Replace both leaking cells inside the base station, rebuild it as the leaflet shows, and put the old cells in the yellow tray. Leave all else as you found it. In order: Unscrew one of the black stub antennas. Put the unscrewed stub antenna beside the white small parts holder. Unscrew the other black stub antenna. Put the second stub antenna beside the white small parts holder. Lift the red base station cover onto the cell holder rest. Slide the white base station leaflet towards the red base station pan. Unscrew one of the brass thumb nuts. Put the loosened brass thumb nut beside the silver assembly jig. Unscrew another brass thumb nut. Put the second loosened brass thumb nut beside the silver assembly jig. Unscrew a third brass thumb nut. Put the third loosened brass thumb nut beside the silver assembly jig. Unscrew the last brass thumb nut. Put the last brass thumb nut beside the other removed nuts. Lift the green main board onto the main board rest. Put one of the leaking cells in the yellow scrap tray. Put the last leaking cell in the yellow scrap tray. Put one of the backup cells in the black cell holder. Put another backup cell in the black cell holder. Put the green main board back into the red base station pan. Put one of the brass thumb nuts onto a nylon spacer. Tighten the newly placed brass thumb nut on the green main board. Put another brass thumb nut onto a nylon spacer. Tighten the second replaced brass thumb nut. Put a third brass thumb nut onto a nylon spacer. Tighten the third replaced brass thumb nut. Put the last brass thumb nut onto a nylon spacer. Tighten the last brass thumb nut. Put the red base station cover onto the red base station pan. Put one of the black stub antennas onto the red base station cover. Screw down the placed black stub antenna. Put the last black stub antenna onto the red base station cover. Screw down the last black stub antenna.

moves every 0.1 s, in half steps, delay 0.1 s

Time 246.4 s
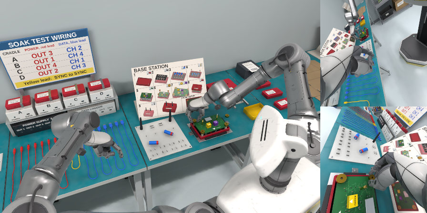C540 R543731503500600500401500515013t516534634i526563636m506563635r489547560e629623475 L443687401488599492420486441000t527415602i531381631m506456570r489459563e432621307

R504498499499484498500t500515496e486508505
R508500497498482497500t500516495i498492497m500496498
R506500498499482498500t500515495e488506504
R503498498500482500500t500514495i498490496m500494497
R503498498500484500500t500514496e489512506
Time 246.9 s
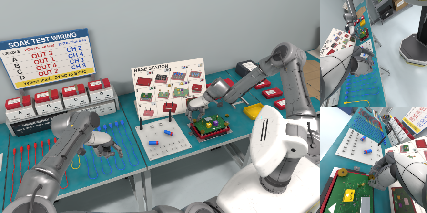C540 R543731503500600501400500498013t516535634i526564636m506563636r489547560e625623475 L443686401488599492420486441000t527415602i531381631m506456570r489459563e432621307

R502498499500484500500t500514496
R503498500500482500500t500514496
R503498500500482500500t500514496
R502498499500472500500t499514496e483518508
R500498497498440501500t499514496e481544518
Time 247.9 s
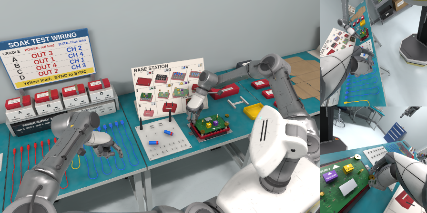C540 R543731503499600501448501415013t516534634i527563636m506563635r489547560e613643481 L443686401488599492420486441000t527415602i531381631m506456570r489459563e432621306

R503498498499392498500t499514496
R503500498499398498500t499514496
R502498499500416497500t499514496
R502498499500440497500t499514496
R503500498500470497500t499514496
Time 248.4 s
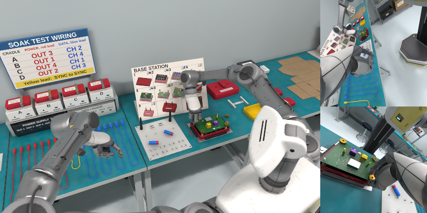C540 R543731503499600500525500403013t516534634i526563636m506563635r489547560e596649480 L443686401488599492420486441000t527415602i531381631m506456570r489459563e433621306

R504500499500490500500t499515496
Rt499515496
Rt499515496
Rt500510497i498494498m500496499
Rt500502500i500499500m500499500
R503500498500504500500t500499500i500501500m500501500
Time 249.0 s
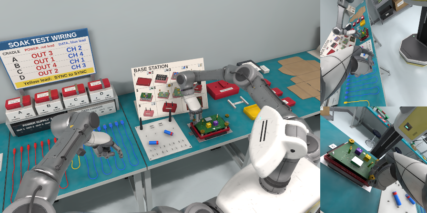C540 R543731503499600500538500408013t516534635i526563636m506563636r489547560e593650479 L443686401488599492420486441000t527415602i531381631m506456570r489459563e433621306

R503500498500510500500
R503500500500528500500i500501500m500501500
R503498500500564500500t500500499i500501500m500501500
R504498499500594500500t500497500i500504500m500504500
R504498499501608502500t499494499i499508499m500508499r500498504e591486513
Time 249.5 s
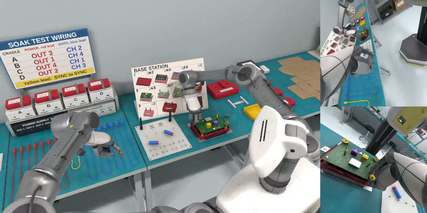C540 R543731503500600500507500400018t515532634i527566636m506566636r489547560e602650481 L443687401488599492420486441000t527415602i531381631m506456570r489459563e432621306

R502498499501612502500t499496499i499508499m500507499r500499505
R502498499500614503500t500499500i499506500m500503500r500499507
R503498498501614504500t500502500i500501500r500499506
R503496498501612504500i500499500r500499505e593462486
R503496498501612504500i500498500r500499504
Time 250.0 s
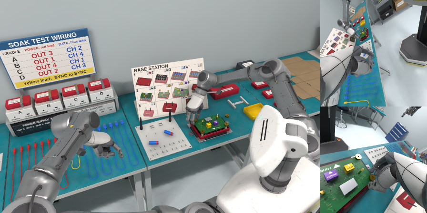C540 R543731503501600501420502440029t515527634i526573635m506572635r489544568e628641480 L443686401488599492420486441000t527415602i531381631m506456570r489459563e432621306

R504496492500612503500t501503500
R508498484497602502500t501504500
R509498473497570502500t501504500
R506502465496542501500t501503500
R502498483500530500500
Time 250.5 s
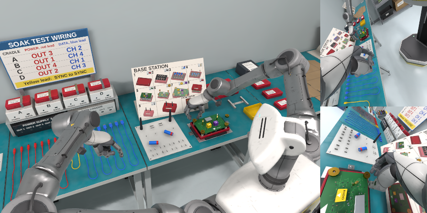C540 R543731505501600501401500511025t515531634i526572635m506572635r489544571e634630477 L443686402488599492420485441000t527415602i531381631m506456570r489459563e432621306

R497500500498526501500t500499500
R498502504498524501500
R502500503500524500500
R503498498502522499500t500499500
R498496497501522502500
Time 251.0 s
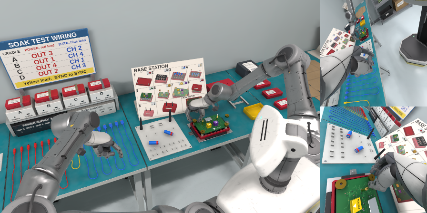C540 R543731503500600500407500537025t515531634i526572635m506572635r489544571e629623475 L443686401488599492420486441000t527415602i531381631m506456570r489459563e432621307

R493492498501522504500e494498499
R498496501501538502500e510512503
R507502499500572497500e507526509
R510504497499600496500e496548518
R505502496500610497500e481564525
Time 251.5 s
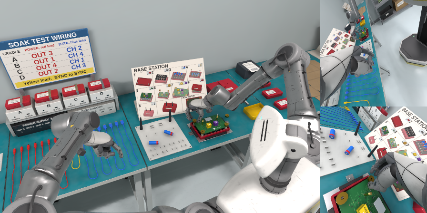C540 R542731503499600499430500572027t515529634i526572635m506572635r489544571e630626476 L443686401488599492420486441000t527415602i531381631m506456570r489459563e432621307

R505502496500612497500e449552522
R502500496500612497500
R499498496503610498500
R498498497503610498500e389506500
R499498498502612496500
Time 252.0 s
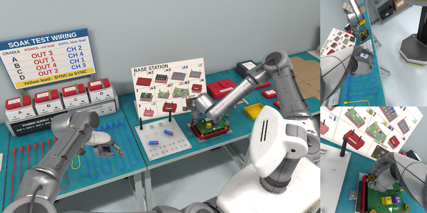C540 R543731503499600499523501597026t515529634i526572635m506572635r489544571e612634479 L443686401488599492420486441000t527415602i531381631m506456570r489459563e432621307

R500496497500612497500e400514492
R504498495499598498500m499495498
R505500491498572497500m498491497e443510491
R509500488498544497500m496488497e455502491
R511500484498522497500m494486496
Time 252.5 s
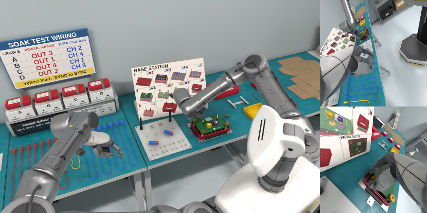C540 R542731505499600501586500552030t515529634i526572635m512580637r489544571e595634477 L442687402488599492420486441000t527415602i531381631m506456570r489459563e433621306

Rm493485495
Rm492483495
R509504483m492482494
R509504485t500498500i500503500m492484494
R507502492m492483493
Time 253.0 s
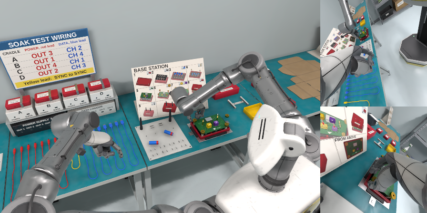C540 R542730505500600502588499548030t515529634i526572635m512579637r489544571e595634477 L443687401488599492420486441000t527415602i531381631m506456570r489459563e433621306

R505498496
R502496499t500499500m494483493
R501494494496502501500
R500492487496498501500
R503494478498492501500m498488496
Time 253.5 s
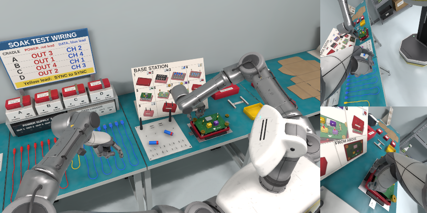C540 R542728507500600501587499549029t515527634i526575635m505571633r489544571e595634477 L443686401488599492420486441000t527415602i531381631m506456570r489459563e433621306

R506500472498486501500m499490497
R508508471496484501500m499491498
R508518474m498492499
R507520477496498501500m498492499
R508516478
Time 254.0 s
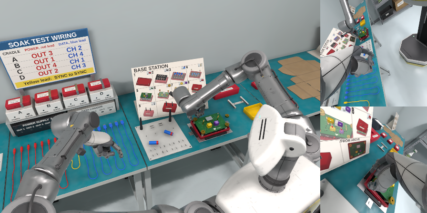C540 R542729505500600502581499559031t515527634i526575635m506575635r489544571e597633477 L443687401488599492420486441000t527415602i531381631m506456570r489459563e433621306

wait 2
R511508481
Rm496488496
hold
R509508483
R507510487m496488495
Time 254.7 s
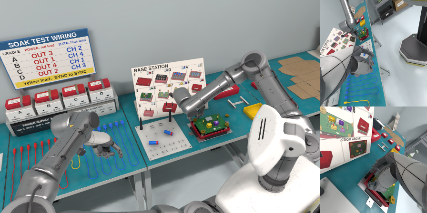C540 R542729505499600502580500559031t515527634i526575635m508575636r489544571e597633477 L443687401488599492420486441000t527415602i531381631m506456570r489459563e433621306

R508510491
R505508494m496488495
R504506495
R502506496
R500504497m498490497
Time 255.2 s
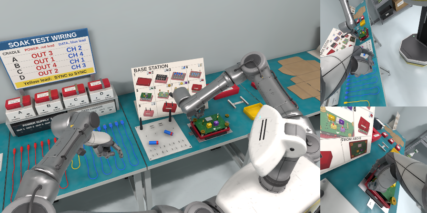C540 R542730507500600501581500559030t515527634i526575635m505572634r489544571e597634477 L443686401488599492420486441000t527415602i531381631m506456570r489459563e433621306

R499502498
R498500501m499492498
R497500502m500493498
R498498504m501500500
R498496507m502508502
